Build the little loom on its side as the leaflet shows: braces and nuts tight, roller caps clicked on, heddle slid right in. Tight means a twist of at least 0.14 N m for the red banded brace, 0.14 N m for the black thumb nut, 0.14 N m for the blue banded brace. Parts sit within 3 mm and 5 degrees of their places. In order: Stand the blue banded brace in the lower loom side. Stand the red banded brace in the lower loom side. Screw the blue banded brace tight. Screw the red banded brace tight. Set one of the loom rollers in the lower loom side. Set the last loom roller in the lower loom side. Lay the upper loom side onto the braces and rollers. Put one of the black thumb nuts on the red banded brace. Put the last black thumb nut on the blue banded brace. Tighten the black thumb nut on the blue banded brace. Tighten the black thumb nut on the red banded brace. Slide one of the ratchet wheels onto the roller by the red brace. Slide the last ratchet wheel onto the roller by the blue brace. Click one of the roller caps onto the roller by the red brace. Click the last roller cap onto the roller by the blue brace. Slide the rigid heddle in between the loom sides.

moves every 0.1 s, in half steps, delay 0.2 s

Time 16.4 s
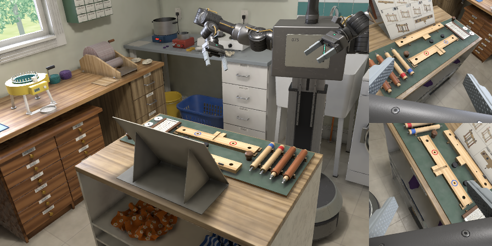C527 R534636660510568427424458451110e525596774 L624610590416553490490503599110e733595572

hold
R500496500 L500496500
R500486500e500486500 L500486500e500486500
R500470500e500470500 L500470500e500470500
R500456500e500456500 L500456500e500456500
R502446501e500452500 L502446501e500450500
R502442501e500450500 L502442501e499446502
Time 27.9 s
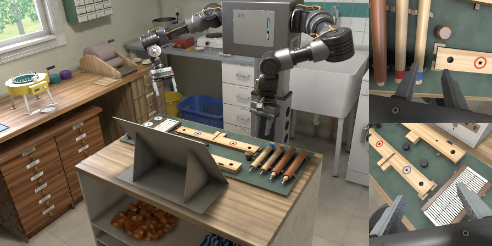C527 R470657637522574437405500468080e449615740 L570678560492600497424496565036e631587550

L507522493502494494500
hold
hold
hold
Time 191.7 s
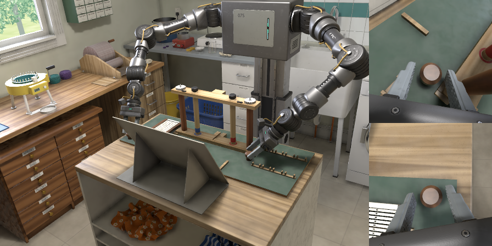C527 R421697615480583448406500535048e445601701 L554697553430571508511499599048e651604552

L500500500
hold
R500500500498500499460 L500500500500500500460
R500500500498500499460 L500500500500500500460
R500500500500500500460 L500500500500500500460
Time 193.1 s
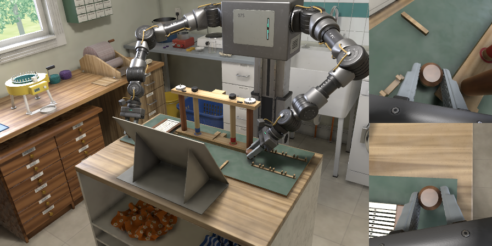C527 R421696615480582447406500535032e445601702 L555695553429570508511500599032e651604552

R559416508500492500500 L554416470
R568414505500492500500 L546414477
R572414503500492500500 L534406487
R576412501501490498500e499444509 L522396501
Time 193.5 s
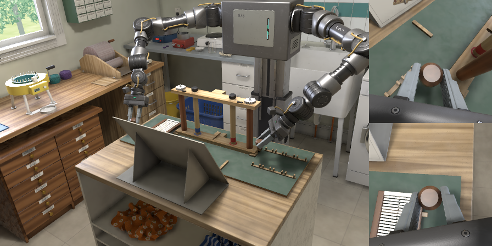C527 R429681618481582446405500533032e443591709 L564680548429570507510500599032e663593552

R575414502501490498500 L509390514e538440513
R575414502503490500500 L502386524e531438512
R573414501500490500500 L497386528
R576414501500490500500 L495388531
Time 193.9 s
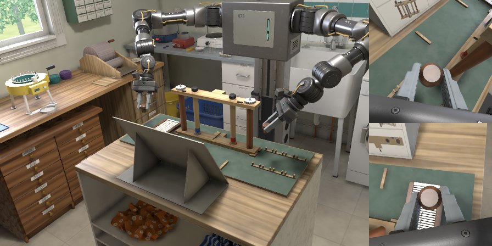C527 R444664618485582445404500527032e442581712 L570661547429570507510500599032e673582555

R575414502500492500500 L489398536
R576414501501492498500 L477414545
R576418501503490500500 L465438556
R582428500503490500500 L452458566e453462490
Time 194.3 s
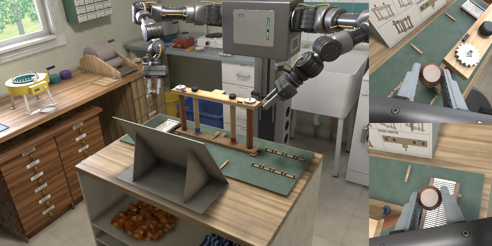C527 R458647619488582444402500521032e443571712 L569639553429570507510500599032e677572557

R589442500500490500500 L449482567
R595462502501490498500 L459508554
R585486502501492498500e521464451 L474520533
R567510499500494500500 L489514515
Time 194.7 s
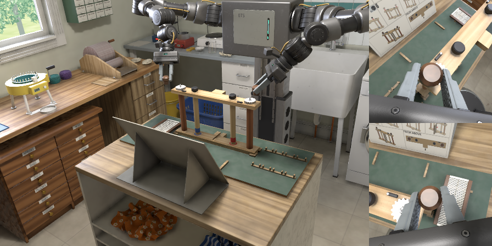C527 R474632619491582444401500515032e446560707 L560630565430571507510500599032e670565556

R543522499
R520516500500498500500
L499500502
R498500503
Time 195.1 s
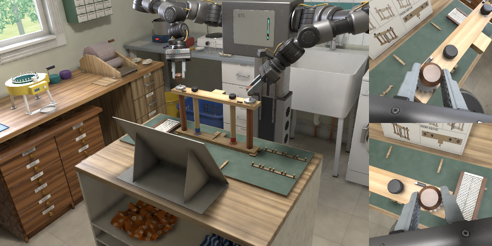C527 R488632619494582444401500511032e449556698 L557632569429570508510500599032e665566554

hold
hold
R501502498 L501504498
R498506499501500498500 L498508499
